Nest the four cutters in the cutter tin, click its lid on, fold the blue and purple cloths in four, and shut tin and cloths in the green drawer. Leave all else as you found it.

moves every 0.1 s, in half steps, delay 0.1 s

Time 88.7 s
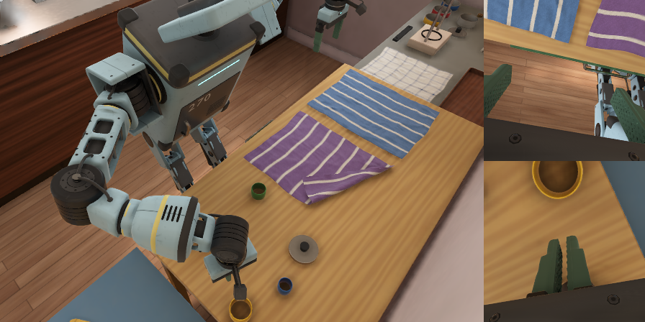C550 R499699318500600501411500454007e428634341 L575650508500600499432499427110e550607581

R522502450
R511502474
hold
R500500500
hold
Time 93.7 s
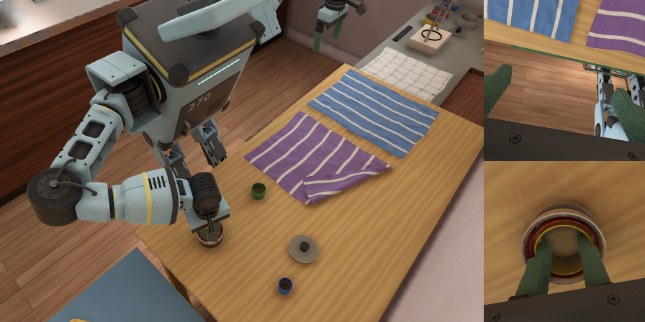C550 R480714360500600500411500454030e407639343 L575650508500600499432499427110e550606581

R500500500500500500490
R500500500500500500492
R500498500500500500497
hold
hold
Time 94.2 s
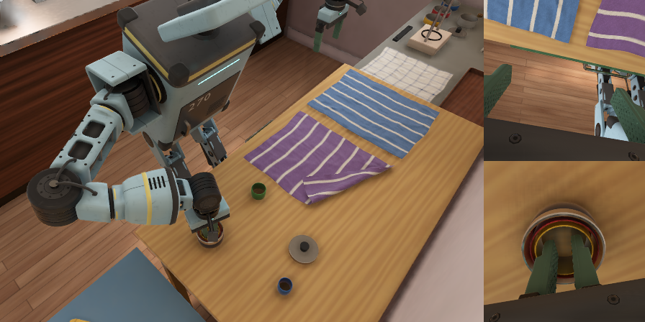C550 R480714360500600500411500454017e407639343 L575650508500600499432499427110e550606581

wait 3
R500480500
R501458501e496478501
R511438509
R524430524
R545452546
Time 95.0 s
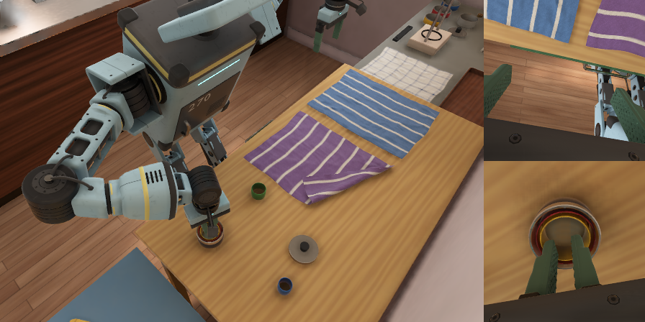C550 R482704361500600500411500454017e409634343 L575650508500600499432499427110e550606581

R564484564500500500483e587480491
R573500574e606486495
R575500575e612488503
R572502575e611490512
R573500574
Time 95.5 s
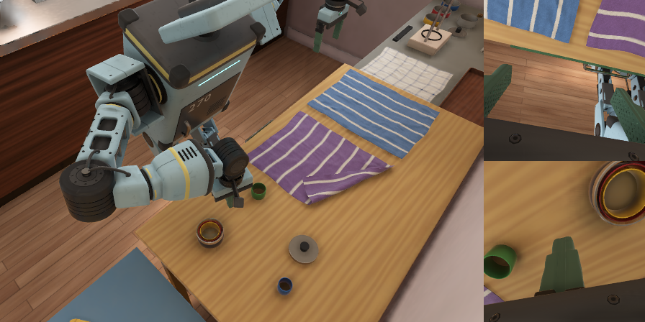C550 R499699379500600499411500454000e437630342 L575650508500600499432499427110e550606581

R571502571
R567500566
R550500552
R535500535
R518500516
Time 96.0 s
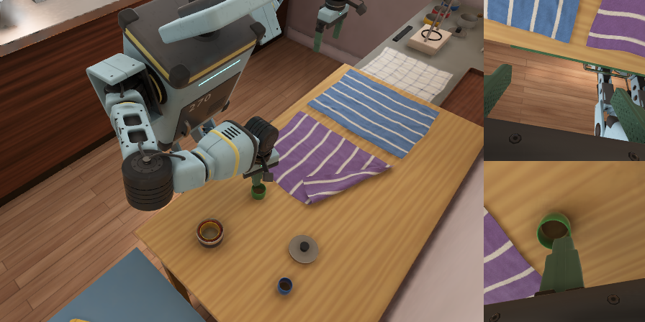C550 R516700396500600500411500454000e458630349 L575650508500600499432499427110e550606581

Re507494505
hold
hold
R499518501
R499538501
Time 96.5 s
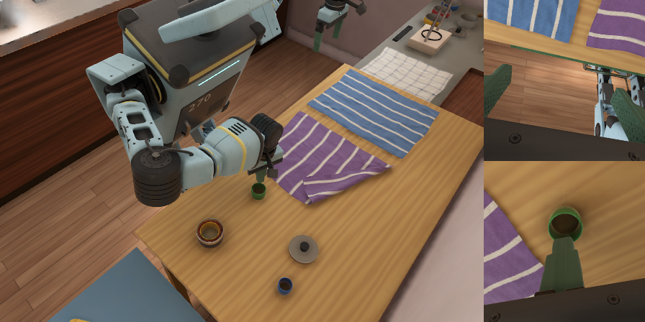C550 R518700398500600500411500454000e459630349 L575650508500600499432499427110e550606581

R497552500
R497556500
R499552501
R500540500
R500520500
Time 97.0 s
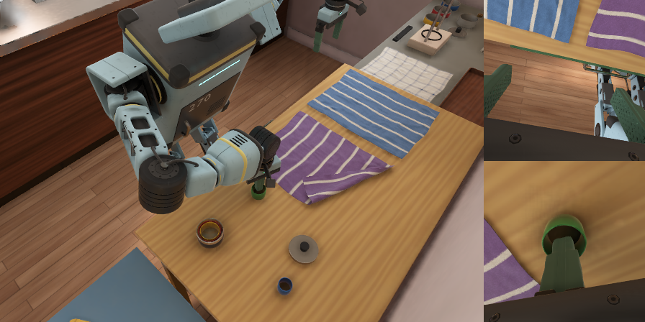C550 R517714398500600500411500454000e461638349 L575650508500600499432499427110e550606581

R500506500500500500522
hold
hold
R499500499500502500500
hold
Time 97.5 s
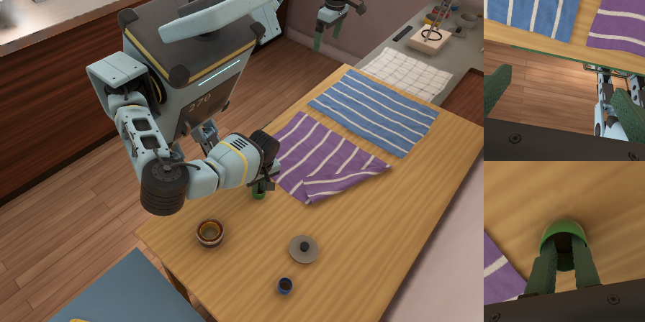C550 R517715398500600500411500454019e461639349 L575650508500600499432499427110e550606581

R500500500
hold
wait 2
R500480500
R499456499
R491434490e478456493
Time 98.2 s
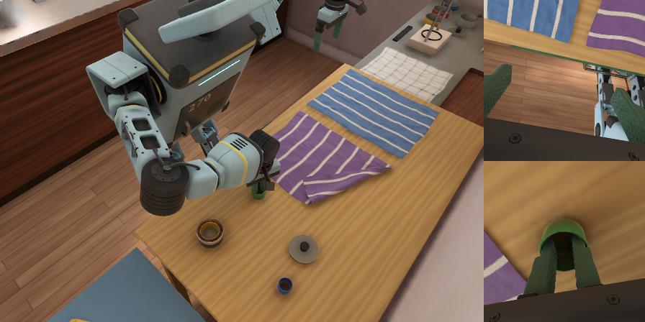C550 R517712398500600500411500455019e460636349 L575650508500600499432499427110e550606581

R478428476
R455450454
R435482435
R427498426
R428500425e395502480
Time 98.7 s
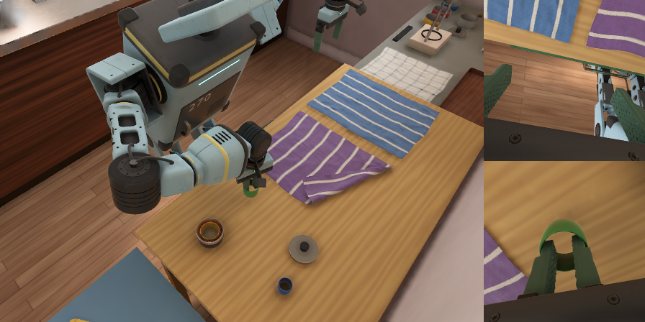C550 R506700386500600500411500455019e440631343 L575650508500600499432499427110e550606581

R428502425e394500489
R428502428
R431502428
R435502432
R448500447
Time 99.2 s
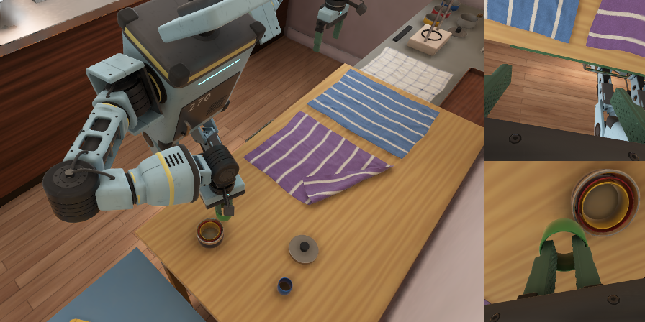C550 R486701366500600500411500455019e412633342 L575650508500600499432499427110e550606581

R466500466
R484500482
hold
hold
R500500500500498500500
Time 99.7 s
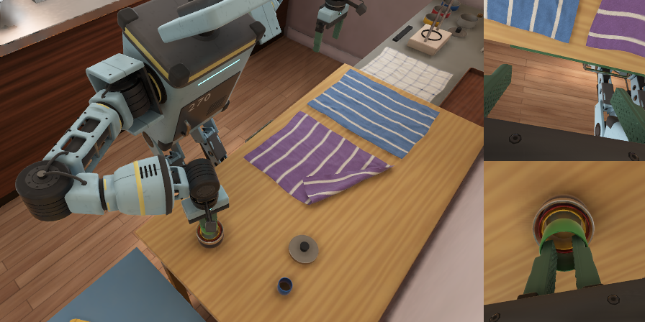C550 R480701360500600500411500455019e405635343 L575650508500600499432499427110e550606581

R500500500
hold
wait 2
R501500501
R503500500
hold
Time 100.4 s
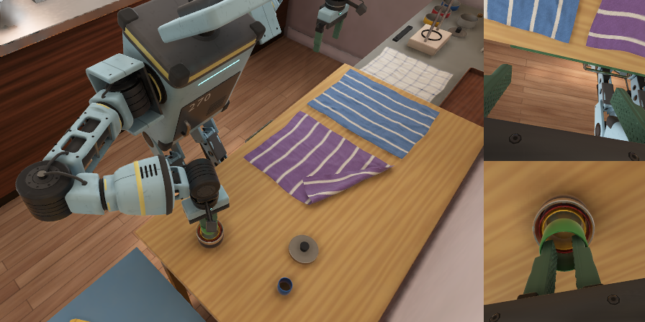C550 R480701360500600500411500454019e406635343 L575650508500600499432499427110e550606581

hold
hold
R499514501
R497528500
R497542500
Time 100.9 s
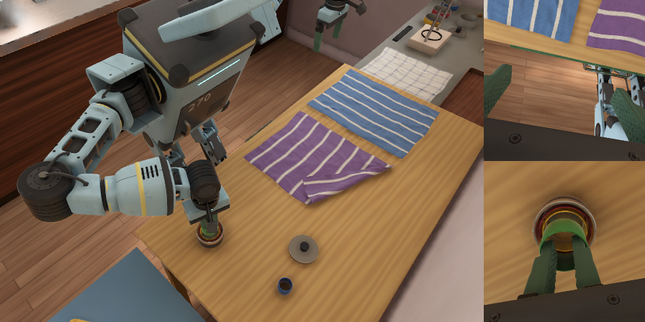C550 R480704360500600500411500454019e406636343 L575650508500600499432499427110e550606581

R500548500e511510498
R500546500
R500536500
R499520501
R500506500
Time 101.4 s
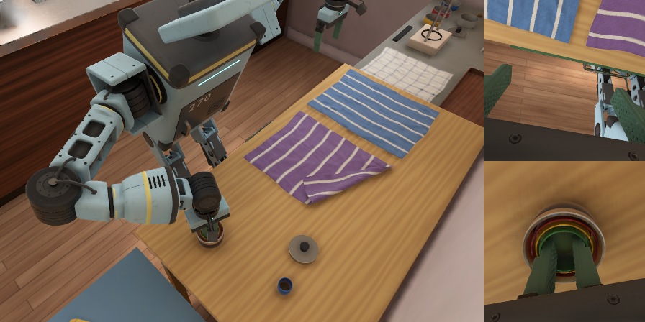C550 R480714360500600500411500454019e408639342 L575650508500600499432499427110e550606581

hold
R500500500500500500491
R500500500500500500491
R500500500500500500494
hold
R500500500500500500504
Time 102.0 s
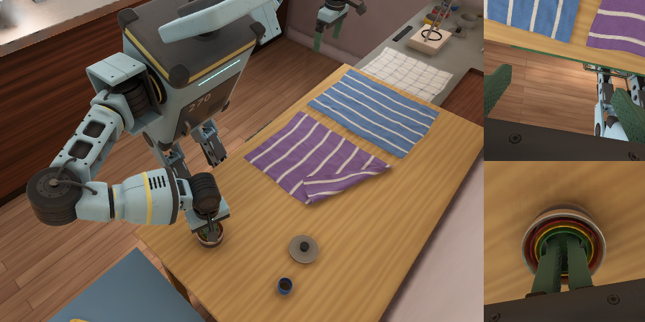C550 R480714360500600500411500454004e408639342 L575650508500600499432499427110e550606581

hold
hold
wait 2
R500480500
R501458499
R512436492
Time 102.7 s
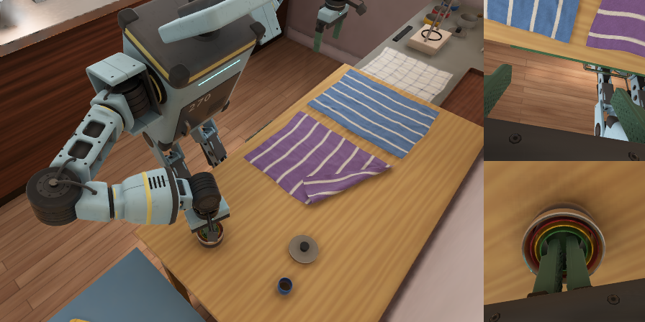C550 R480711359500600500411500454007e407637343 L575650508500600499432499427110e550606581

R526428481
R551452464
R574484448e568484492
R585500441e584486494
R586500440499500501493
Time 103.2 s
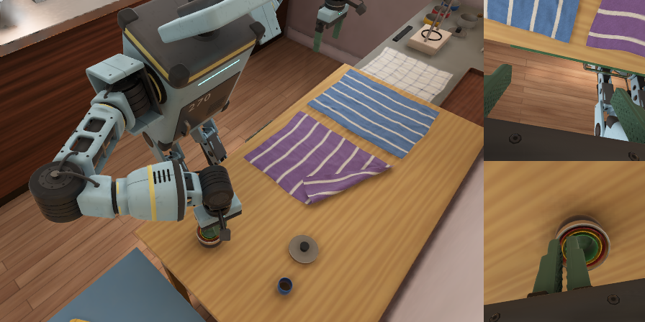C550 R493700351500600500411500454007e419632341 L575650508500600499432499427110e550606581

R587500441
R585504441
R585502441
R585502441
R585500441
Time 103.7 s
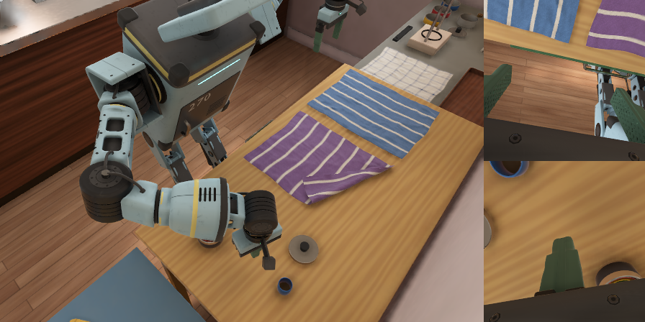C550 R516700335499600500411499454000e443634343 L575650508500600499432499427110e550606581

R577500445
R558502457
R541502471
R520500484
hold
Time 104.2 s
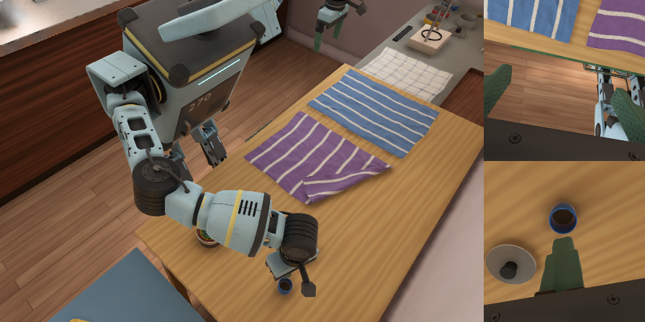C550 R532699324500600500411500454000e460637349 L575650508500600499432499427110e550606581

hold
R500502500
R500504500
R497520497
R495536494
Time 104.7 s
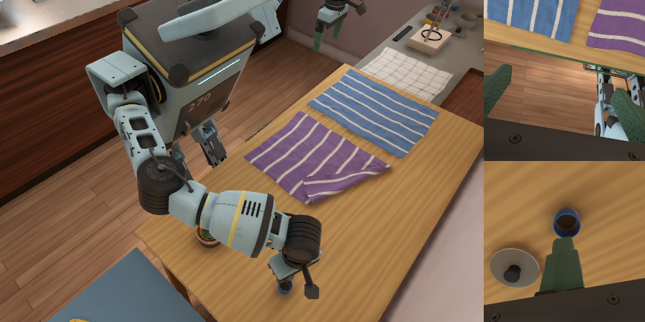C550 R532700323500600500411500454000e460638349 L575650508500600499432499427110e550606581

R495550494e501518499
R499554496
R500550500
R500538500
R500524500
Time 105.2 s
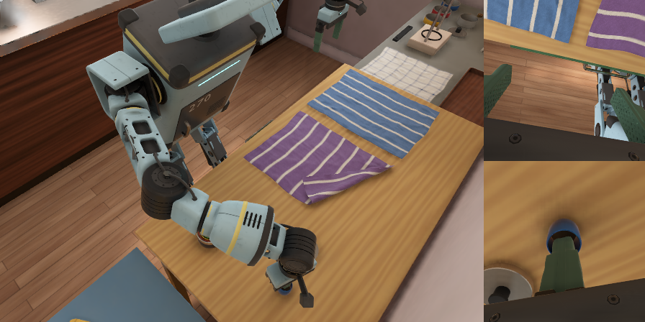C550 R532713322500600500411500454000e461644349 L575650508500600499432499427110e550607581

R500508500500500500511
hold
R500498500500502500500
hold
hold
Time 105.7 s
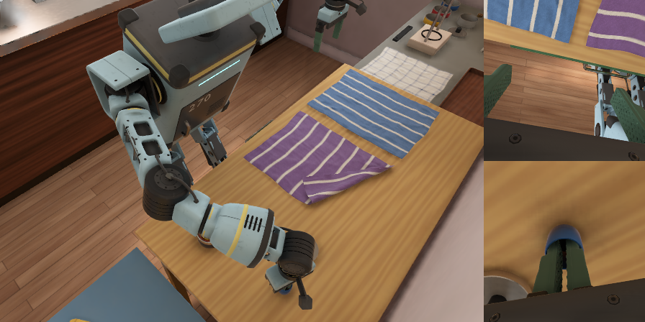C550 R532715322500600500411500455007e461644349 L575650508500600499432499427110e550607581

hold
R500480500
R499458501
R488434508
R475428517
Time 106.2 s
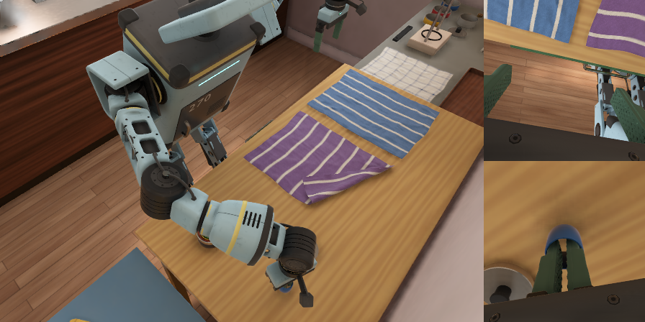C550 R531707323500600500411500455007e459640348 L575650508500600499432499427110e550607581

R452448533
R430480551
R418498559e408484476
R417502560e409484483
R415502562e411488489
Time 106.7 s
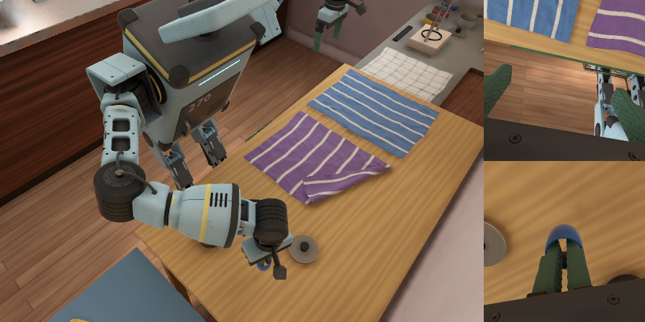C550 R513700336500600499411500455007e437633342 L575650508500600499432499427110e550606581

R414502563
R415502562
R415504562
R417504560
R421502556
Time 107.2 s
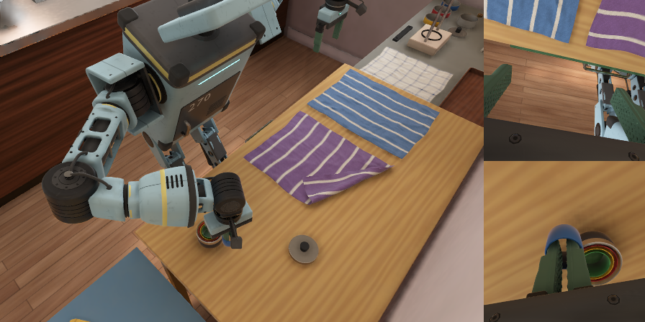C550 R490701352500600499411500455007e415633342 L575650508500600499432499427110e550606581

R439502546e444500508
R458502531
R480500516
hold
R500500500
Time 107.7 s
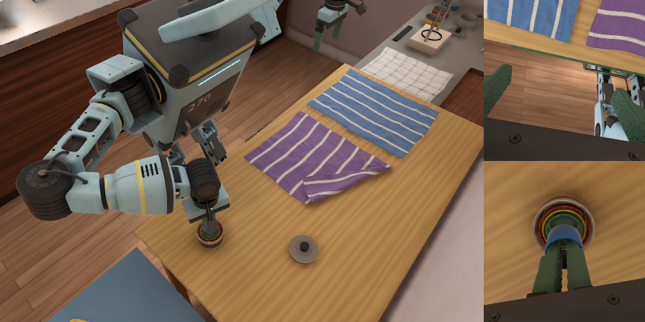C550 R480701360500600499411499455007e406634343 L575650508500600499432499427110e550606581

R500500500501498499500
hold
R500500500500500500500
hold
R501502499
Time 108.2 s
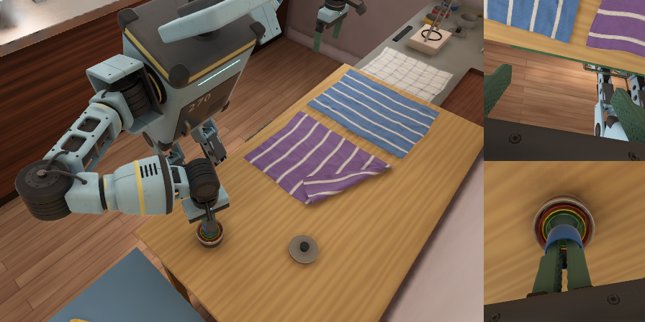C550 R480701360500600500411500454007e406634343 L575650508500600499432499427110e550606581

R501514499
R501526499
R500538500
R500548500
R500548500
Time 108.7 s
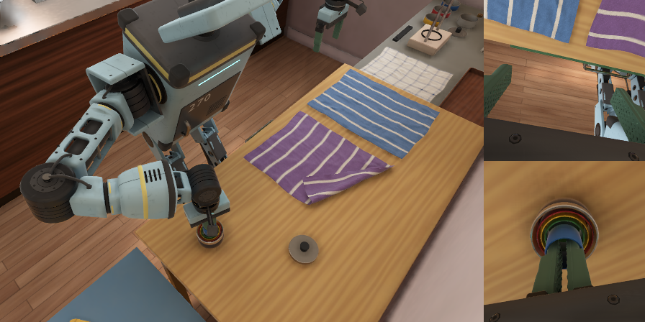C550 R480709359500600499411500454007e407637343 L575650508500600499432499427110e550606581

R500540500
R500522500
R500508500
hold
hold
R500498500500500500495
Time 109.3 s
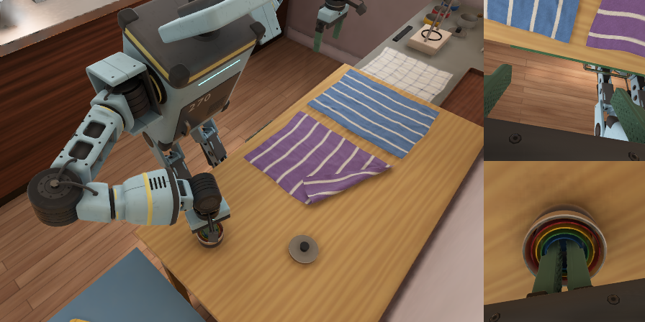C550 R480714359500600499411500454007e408639342 L575650508500600499432499427110e550606581

hold
hold
hold
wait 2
R500478500
R503454500e496480501
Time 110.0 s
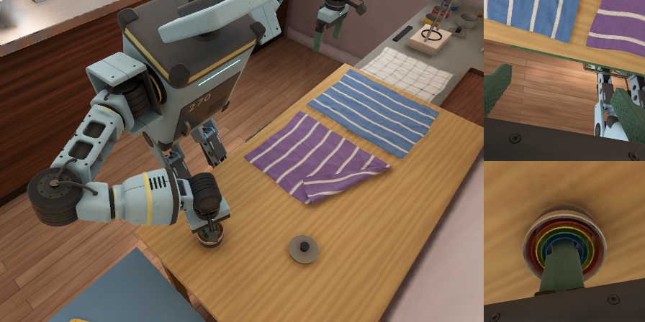C550 R480712359500600500411500454000e407639342 L575650508500600499432499427110e550606581

R519436497e511468500
R538432495
R571454489
R597486487
R610500486
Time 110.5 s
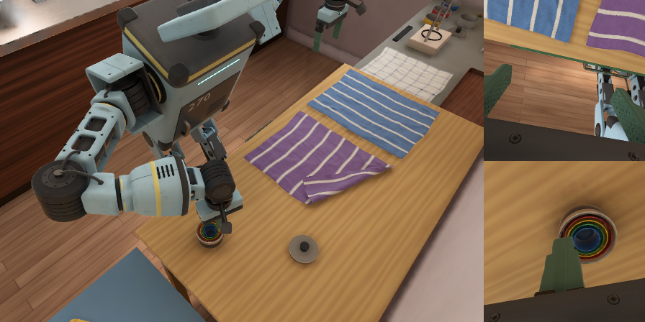C550 R495700357500600500411500454000e420632341 L575650508500600499432499427110e550606581

R608502485500500500540e607492505
R607502483500500500540
R608500485499500499539
R608502485
R610502483
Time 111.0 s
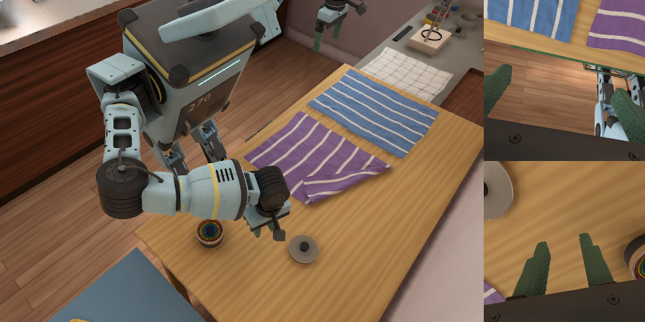C550 R524700353499600500411500454044e449632345 L575650508500600499432499427110e550606581

R607502483
R598502486
R577502489
R554502491
R526502493
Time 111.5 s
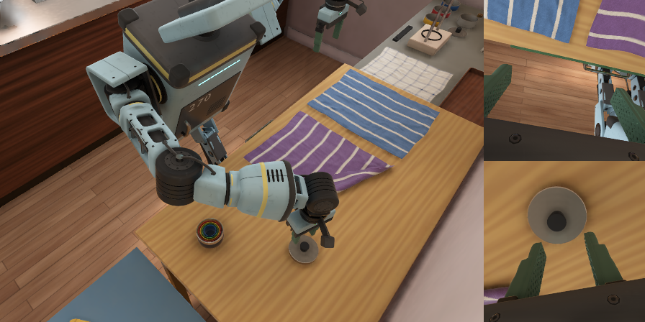C550 R547700350500600500411500454044e471636355 L575650508500600499432499427110e550606581

R507500496
hold
hold
R499518499
R497538497
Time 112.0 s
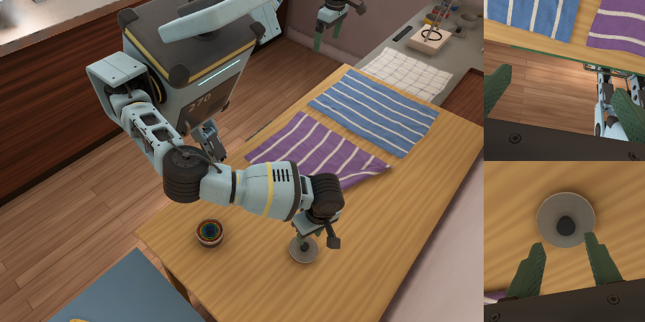C550 R548701350500600500411500454044e472637356 L575650508500600499432499427110e550606581

R496552498
R499552499
R500548500e506518503
R500538500
R500520500
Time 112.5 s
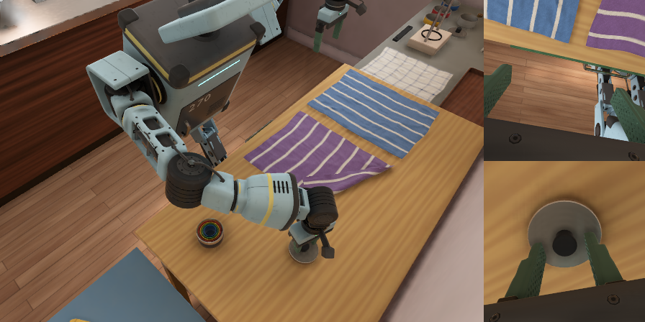C550 R548714349500600500411500454044e473643356 L575650508500600499432499427110e550607581

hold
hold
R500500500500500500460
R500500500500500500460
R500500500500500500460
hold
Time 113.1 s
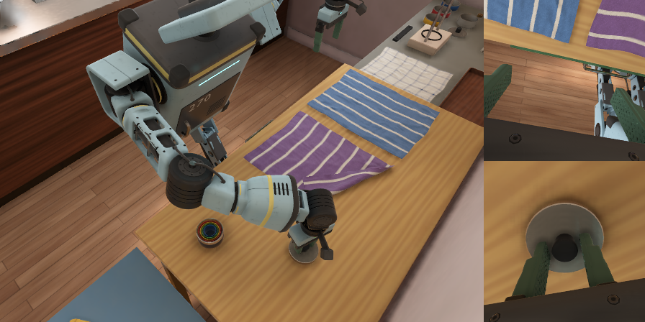C550 R548715349500600500411500454025e473643356 L575650508500600499432499427110e550607581

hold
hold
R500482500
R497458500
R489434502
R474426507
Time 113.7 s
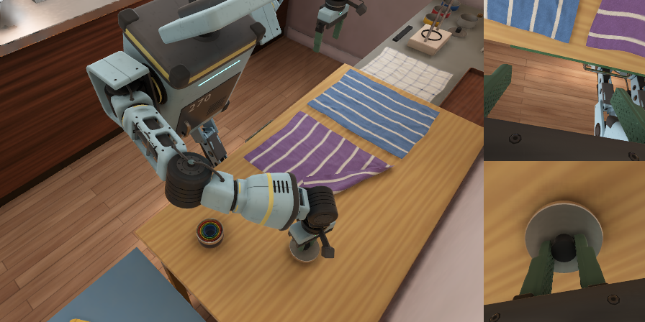C550 R547709350500600500411500454025e471639355 L575650508500600499432499427110e550607581

R444448516
R416478523
R400496527
R400500527
R401502528e418486475
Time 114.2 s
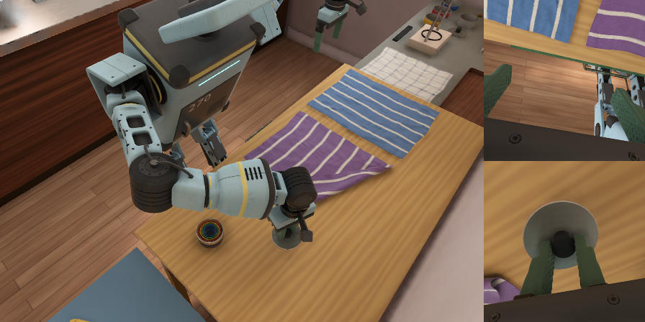C550 R528700355501600499411500454024e450633345 L575650508500600499432499427110e550607581

R404500529
R405500527
R411502525
R428500520
R453500514
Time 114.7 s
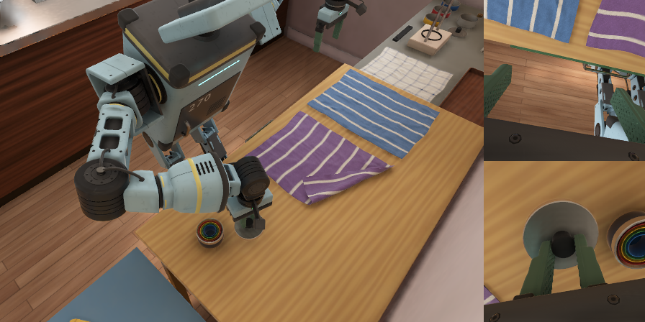C550 R503700362500600499411500454024e429631341 L575650508500600499432499427110e550607581

R479500506
hold
R500500500
hold
hold
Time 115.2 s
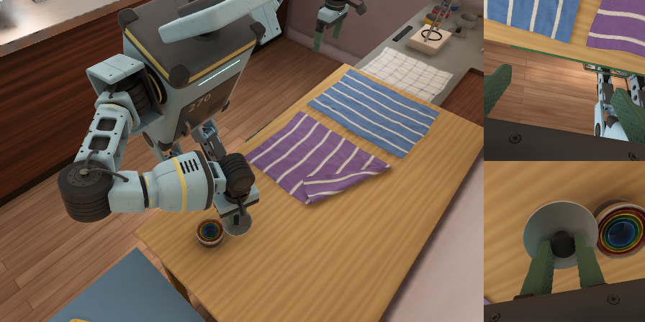C550 R499700363500600500411500454024e426631341 L575650508500600499432499427110e550606581

hold
R480500496498500504500
R458500493498500510500
R437500487498500513500e460494501
R426500484497500514500e455494504
R433500486497500514500
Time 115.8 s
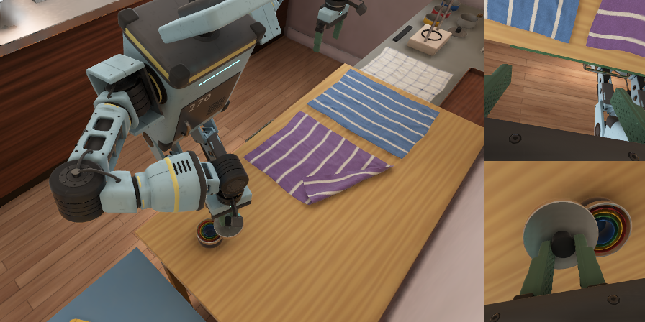C550 R489700361493600498411493454024e418631342 L575650508500600499432499427110e550606581

R454500491497500511500
R475502496
hold
hold
hold
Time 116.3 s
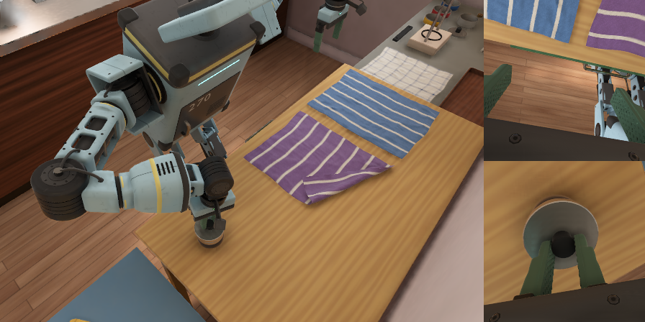C550 R480700359487599496412486454024e414631342 L575650508500600499432499427110e550606581

R500510500
R500522500
R500524500
R500522500
R500520500
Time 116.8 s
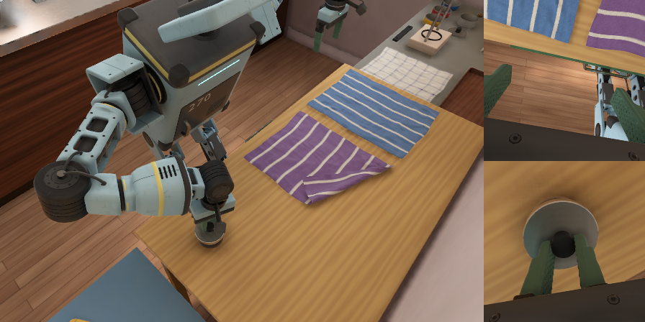C550 R480705359487599496412486454024e415633342 L575650508500600499432499427110e550606581

R500518500
R501524501
R500530500
R500536500
R501540501
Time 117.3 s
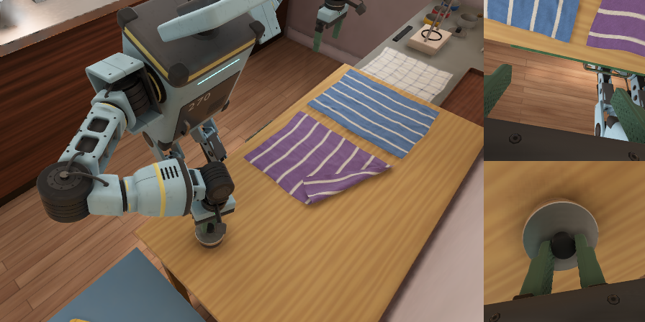C550 R480707359486599495412485455025e415634342 L575650509500600499432499427110e550606581

hold
hold
hold
R501518501
R501506501
R501490501
